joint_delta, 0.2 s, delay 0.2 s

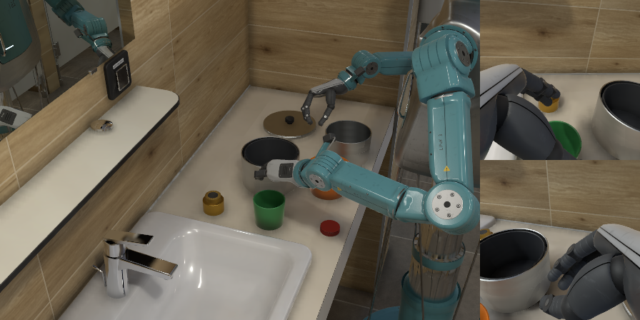R joints 19 30 -45 109 35 -43 55, 407 -17 1036, -9 68 -73, 99 15 2, 18, tips 15 30 124, 22 63 126, 4 63 125. L joints -34 41 15 124 60 -36 38, 348 302 1057, 25 -67 -70, -94 -34 -1, 96, tips 15 12 123, 21 -106 124, 4 -106 125. Torso joints 501. Base. Camera -221 1474 1960, 43 -72 -55, -87 -50 -3

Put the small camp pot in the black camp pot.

R488605550485665463524499t500500500i500500500m500500500 L500500500499500500500500t500500500i500500500m500500500 B500500500
